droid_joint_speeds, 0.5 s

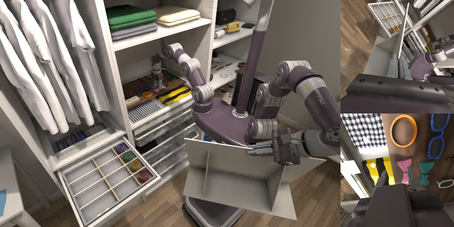R joints 94 45 15 66 0 52 -98, 28 -699 137, 0 -2 -100, 6 -100 2, 53. L joints 50 -7 26 83 -139 -105 -89, 327 285 461, 23 -72 -65, -70 -59 40, 7. Torso joints 803. Base. Camera 781 456 959, -47 -62 -63, -78 62 -4

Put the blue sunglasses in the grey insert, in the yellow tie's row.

[-0.01, 0.03, -0.01, -0.03, -0.01, 0.02, 0.02, 0.44, -0.03, -0.01, 0.00, 0.00, 0.01, 0.02, 0.02, 1.00, 0.000, 0.052, -0.076, 0.003]
